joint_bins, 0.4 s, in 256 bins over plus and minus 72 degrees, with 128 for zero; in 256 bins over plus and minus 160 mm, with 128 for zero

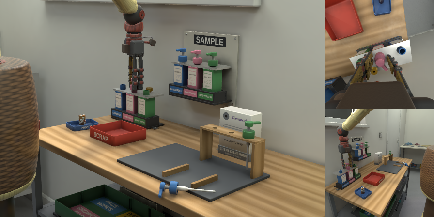R joints -32 55 23 49 0 52 -149, 687 411 163, 0 0 -100, -1 100 0, 46. Torso joints 420. Base. Camera -69 -1326 517, 44 87 -23, 89 -45 1

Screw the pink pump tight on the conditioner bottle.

128 128 128 128 128 128 129 50 128 128 128 128
